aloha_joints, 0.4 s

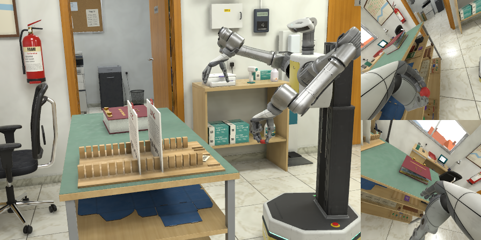R joints 102 32 -61 96 -111 99 -99, 557 76 1063, 0 0 -100, 100 0 0, 104, tips 9 -10 133, 25 112 135, 7 113 135, -11 113 131. L joints 44 123 -90 112 -11 31 82, 385 548 863, 0 0 -100, -78 63 0, 20, tips 15 -28 135, 26 -66 135, 8 -63 135, -12 -47 60. Torso joints 605. Base. Camera 653 2168 1333, 5 -97 -23, -100 -4 -3
[0.762, 2.147, -1.578, 1.949, -0.198, 0.547, 1.430, 0.19, 0.015, -0.028, 0.135, 0.026, -0.066, 0.135, 0.008, -0.063, 0.135, -0.012, -0.047, 0.060, 1.774, 0.557, -1.066, 1.669, -1.931, 1.730, -1.726, 1.00, 0.009, -0.010, 0.133, 0.025, 0.112, 0.135, 0.007, 0.113, 0.135, -0.011, 0.113, 0.131, 0.605, 0.000, 0.000, 0.000]

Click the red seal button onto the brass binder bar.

[0.761, 2.154, -1.572, 1.952, -0.200, 0.550, 1.435, 0.05, 0.013, -0.042, 0.131, 0.024, -0.059, 0.133, 0.007, -0.056, 0.132, -0.012, -0.047, 0.060, 1.779, 0.559, -1.063, 1.668, -1.926, 1.733, -1.728, 1.00, 0.009, -0.010, 0.133, 0.025, 0.112, 0.135, 0.007, 0.113, 0.135, -0.011, 0.113, 0.131, 0.605, 0.000, 0.000, 0.000]
